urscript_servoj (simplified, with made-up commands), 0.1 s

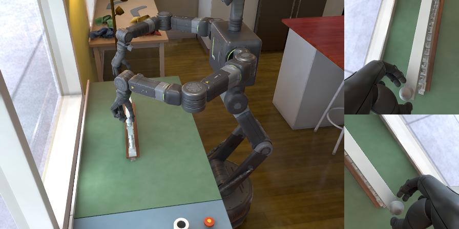R joints 89 40 -89 80 84 -76 21, 539 -215 1031, -36 -12 -93, 87 31 -38, 41, tips 15 19 125, 24 75 125, 6 75 125, -10 40 66, -22 39 60. L joints 87 39 -87 76 90 -76 -8, 539 222 1030, -27 26 -93, -66 65 38, 40, tips 15 -19 124, 24 -74 125, 6 -74 125, -10 -40 66, -21 -39 60. Torso joints 381. Base. Camera 513 1375 1893, -12 -80 -59, -99 15 0
right: servoj([1.5452, 0.6926, -1.5575, 1.3919, 1.4598, -1.3194, 0.3711])
right: rq_move(145)
right: set_thumb([0.015, 0.019, 0.125])
right: set_index([0.024, 0.075, 0.125])
right: set_middle([0.006, 0.075, 0.125])
right: set_ring([-0.010, 0.040, 0.066])
right: set_little([-0.022, 0.039, 0.060])
left: servoj([1.5201, 0.6836, -1.5163, 1.3263, 1.5664, -1.3262, -0.1439])
left: rq_move(149)
left: set_thumb([0.015, -0.019, 0.124])
left: set_index([0.024, -0.074, 0.125])
left: set_middle([0.006, -0.074, 0.125])
left: set_ring([-0.010, -0.040, 0.066])
left: set_little([-0.021, -0.039, 0.060])
set_torso([0.381])
set_base([0.000, 0.000, 0.0000])

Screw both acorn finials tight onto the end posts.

right: servoj([1.5180, 0.6661, -1.5079, 1.3257, 1.5735, -1.3351, -0.1939])
right: set_ring([-0.010, 0.041, 0.065])
right: set_little([-0.021, 0.039, 0.059])
left: servoj([1.5398, 0.7072, -1.5523, 1.3927, 1.4480, -1.3247, 0.4150])
set_base([0.000, 0.000, -0.0001])
